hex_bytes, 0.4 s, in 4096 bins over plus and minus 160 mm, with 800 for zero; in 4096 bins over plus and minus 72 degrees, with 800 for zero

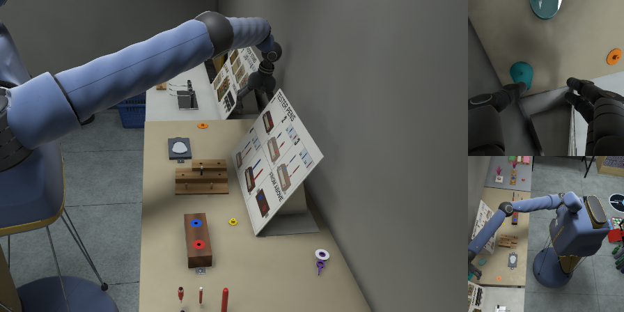R 126 730 1472, -17 98 11, -98 -18 7, 74, tips 0 -48 177, 15 48 178, -15 48 178. Base. Camera 797, 4 55 84, 100 -7 0

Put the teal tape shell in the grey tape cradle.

7C67F98298007F880F8178007F4800800800800800800800800800800
